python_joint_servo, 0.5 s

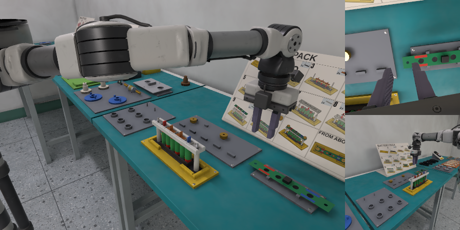R joints 73 102 -98 65 -75 88 -16, 725 -421 101, 0 1 -100, 10 -99 -1, 32. Torso joints 586. Base. Camera 230 -702 409, 53 72 -45, 80 -59 -1
arm.servo_j([1.278, 1.780, -1.719, 1.128, -1.308, 1.529, -0.272])
arm.gripper.move(0.032)
torso.move(0.586)
base.move(0.000, 0.000, 0.000)

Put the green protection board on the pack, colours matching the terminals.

arm.servo_j([1.207, 1.699, -1.760, 0.748, -1.341, 1.534, -0.478])
